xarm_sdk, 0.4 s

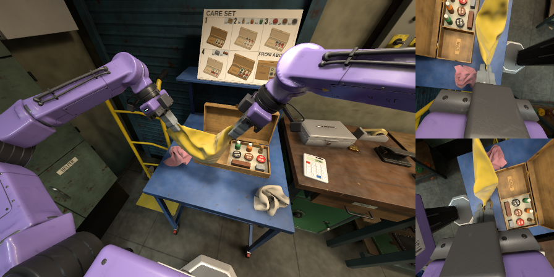R 454 30 1135, 3 47 -88, 100 -6 0, 5. L 466 234 1101, 0 -52 -85, -100 0 -1, 2. Base. Camera 129 23 1412, 69 20 -69, 27 -96 0
right.set_servo_cartesian([453.9, 29.7, 1135.1, 179.8, -28.2, 86.5])
right.set_gripper_position(46)
left.set_servo_cartesian([465.6, 234.0, 1100.7, -179.6, -31.4, -90.5])
left.set_gripper_position(16)
base.move(0.0, 0.0, 0.0)

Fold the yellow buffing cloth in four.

right.set_servo_cartesian([453.4, 35.8, 1159.0, 180.0, -16.9, 87.3])
right.set_gripper_position(0)
left.set_servo_cartesian([457.7, 244.1, 1068.5, -179.6, -42.7, -84.8])
left.set_gripper_position(324)
base.move(0.1, 0.0, 0.0)
